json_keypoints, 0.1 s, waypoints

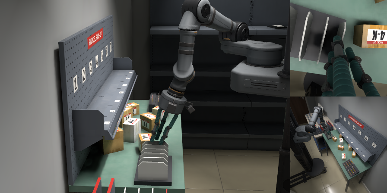R 409 282 97, 32 12 -94, 94 -17 30, 28. Camera -175 1602 706, 42 -86 -29, -90 -43 -1
{"arm": {"points": [370.5, 267.5, 209.4, 386.3, 286.3, 89.6, 431.1, 278.4, 103.7]}}

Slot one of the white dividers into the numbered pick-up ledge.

{"arm": {"points": [375.9, 269.4, 196.5, 390.6, 288.5, 76.5, 435.5, 280.9, 90.2]}}
